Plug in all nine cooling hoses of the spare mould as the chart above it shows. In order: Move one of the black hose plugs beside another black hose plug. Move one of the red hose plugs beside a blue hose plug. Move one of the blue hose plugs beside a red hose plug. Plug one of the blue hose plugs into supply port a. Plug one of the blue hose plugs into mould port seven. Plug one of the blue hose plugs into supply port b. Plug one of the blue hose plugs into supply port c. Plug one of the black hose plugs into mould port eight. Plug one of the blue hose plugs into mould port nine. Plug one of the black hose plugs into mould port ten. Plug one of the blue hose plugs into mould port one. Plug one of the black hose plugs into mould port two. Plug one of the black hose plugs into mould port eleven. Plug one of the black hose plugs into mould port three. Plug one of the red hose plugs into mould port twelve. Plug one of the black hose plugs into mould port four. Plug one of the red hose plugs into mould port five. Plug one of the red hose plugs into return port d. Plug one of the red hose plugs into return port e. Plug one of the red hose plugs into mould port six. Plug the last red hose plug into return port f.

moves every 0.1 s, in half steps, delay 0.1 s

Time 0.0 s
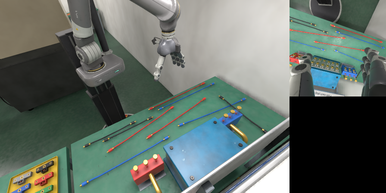C544 R517603408500600500575500566152t500408676i530590678m500590678r470590678e430491429

hold
Ri500503499r500503499
Ri500513494r500513494
Ri500520490r500520490
Ri500528483r500528483
Ri500522485r500522485
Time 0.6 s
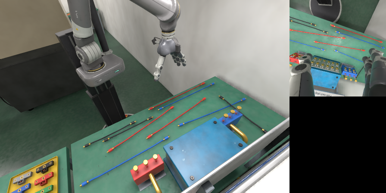C544 R517603408500600500575500566152t500408676i530602673m500590678r470602673e430491429

Ri500512491r500512491
Ri500506495r500506495
Ri500503497r500503497
Rt500501500m500499500
R500500500497500499500t500509500m500491500
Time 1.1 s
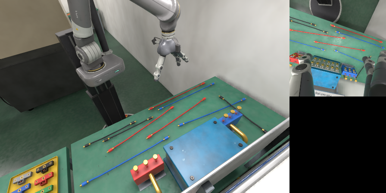C544 R517603408500600500575500566152t500407676i530623659m500590678r470623659e430491429

R500500500494500494500t500512500m500488500
R498498501494500494500t500511499m500489499
Rt500509499m500490499
R500500500t500507500m500489500
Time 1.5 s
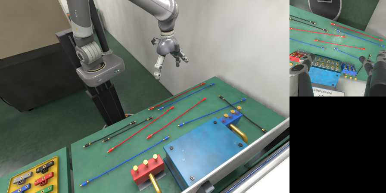C544 R517603408503600497575500566136t500418676i530621660m500578678r470621660e429491430

Rt500507500m500488500
Rt500507500m500488500
Rt500507500m500488500 B500500498
Rt500508500m500488500 B500500493
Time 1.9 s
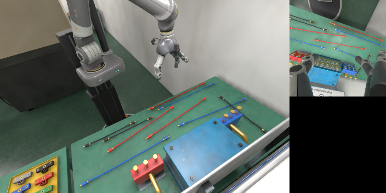C544 R517603408503600496575500566114t500427676i530621660m500564678r470621660e428491430

Rt500508500m500488500 B500500486
Rt500509500m500488498 B500500478
Rt500509499m500488492 B500500470
R499500498t500510499m500488487 B500500463
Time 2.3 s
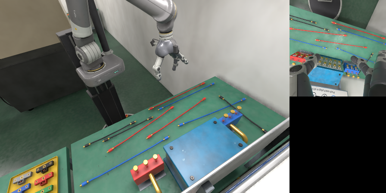C544 R515603403503600496578500563091t500435676i530621660m500550678r470621660e427491429

Rt500510500m500488485 B500500457
R499500498t500510500m500489490 B500500451
Rt500510497m500489495 B500500444
R497500499t500512490m500491498 B500500439
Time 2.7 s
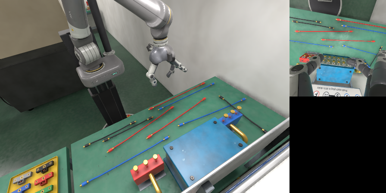C544 R507603387503600496585500552064t500446676i530621660m500533662r470621660e423491424

Rt500512486 B500500435
Rt500512485m500496500 B500500431
Rt500511490m500498500 B500500426
Rt500508495 B500500424
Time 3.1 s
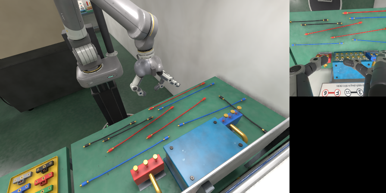C544 R492604368502600495593500536042t500460665i530621660m500525660r470621660e416491418

Rt500506499 B500500422
Rt500505501 B500500420
Rt500504501 B500500419
Rt500505499i500503497m500496498r500503498 B500500419
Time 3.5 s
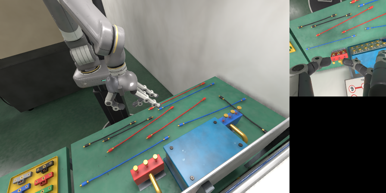C544 R464604343501600495600500510030t500470658i530621660m500524660r470621660e405491413

Rt500503500m500499500r500504497 B500500420
Rt500502499i500503498m500496498r500502498 B500500421
Rt500500501i500505496m500502501r500502498 B500500422
Ri500504496 B500500425
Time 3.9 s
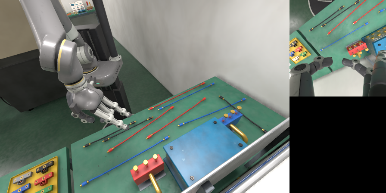C544 R437604330500600495599500488025t500474658i530621661m500522659r470624658e394491411

Ri500502498r500503497 B500500429
B500500433
Ri500504497 B500500437
B500500442
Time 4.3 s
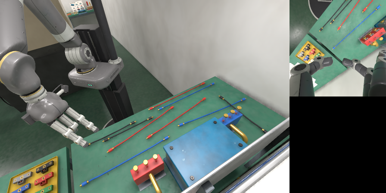C544 R407604323499600495594500466026t500474658i530622659m500523660r470622659e383491411

Ri500502498 B500500448
B500500454
B500500461
B500500468
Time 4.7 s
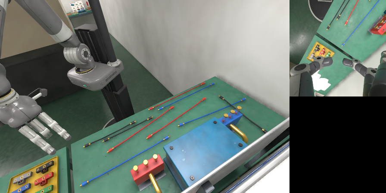C544 R381604322498600496586500448026t500474658i530625656m500523660r470622659e375491413

R502498499 B500500474
B500500482
B500500490
R503500501 B499500496
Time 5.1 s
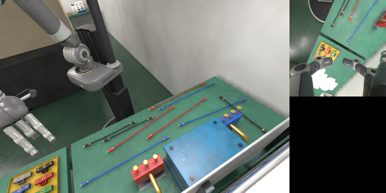C544 R370603323497600496581500442026t500474658i530625657m500523660r470622659e372491415

B491500500
B479500501
B466500501
B456500500
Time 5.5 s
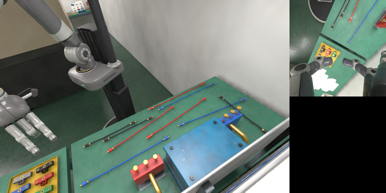C544 R371604326498600496581500441026t500474658i530625657m500523660r470622659e374491418

B448500500
R500500500 B442500500
B439500501
B439500501
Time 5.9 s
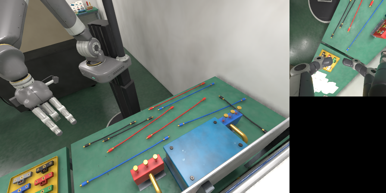C544 R385604345497600496581500441026t500474658i530625657m500523660r470622659e387491436

B443500500
B449500500
B458500500
B469500500
